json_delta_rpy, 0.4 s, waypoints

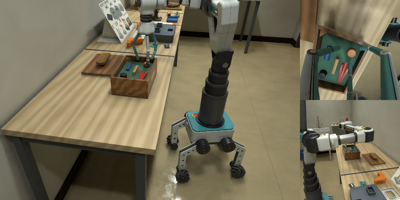R 462 90 103, 0 0 -100, -90 44 0, 73, tips 0 -43 199, 37 21 199, -37 22 199. Base. Camera 580 1267 633, -10 -83 -55, -99 11 2

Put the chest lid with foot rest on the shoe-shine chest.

{"arm": {"position": {"x": 77.0, "y": -51.8, "z": 27.7}, "rotation": {"roll": -0.1, "pitch": 0.2, "yaw": 5.1}, "grip": 0.52, "thumb": {"thumb_x": 0.0, "thumb_y": -9.0, "thumb_z": 0.0}, "index": {"index_x": 8.1, "index_y": 4.9, "index_z": 0.0}, "middle": {"middle_x": -7.8, "middle_y": 4.6, "middle_z": -0.1}}, "base": {"forward": -0.3, "left": 0.3, "turn_left": -0.1}}
